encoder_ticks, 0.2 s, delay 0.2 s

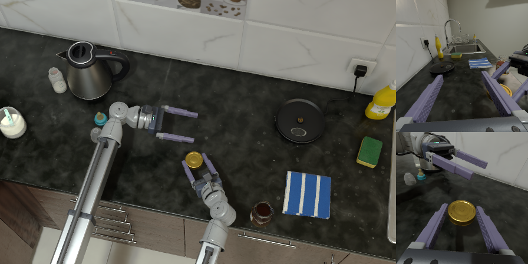R joints 8 94 94 59 -46 113, 816 -123 102, 77 52 -37, 56 -83 0, 58. L joints -2 211 227 82 -84 91, 905 -96 158, 7 -99 -14, -100 -7 0, 80. Torso joints 582. Camera 142 -257 1728, 43 8 -90, 21 -98 1
2134,94,94,2718,1523,3333,58,2024,211,227,2981,1096,3082,80,582

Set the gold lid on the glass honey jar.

2239,113,113,2847,1339,3180,48,1993,206,222,2921,1045,3078,80,582
